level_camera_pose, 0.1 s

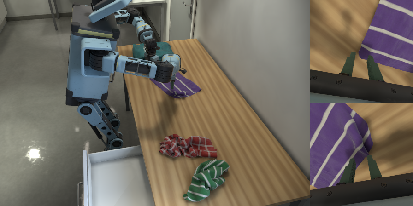R 123 1032 1430, 6 100 3, -11 4 -99, 29. L -16 1030 1651, 5 100 4, 65 0 -76, 30. Base. Camera 1893, 0 64 77, 100 0 0
R531758607506600503489504401029 L496758663505600504565500424030 B500500500

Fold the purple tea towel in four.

R531754608506600503502503400032 L497754665505600504563500422032
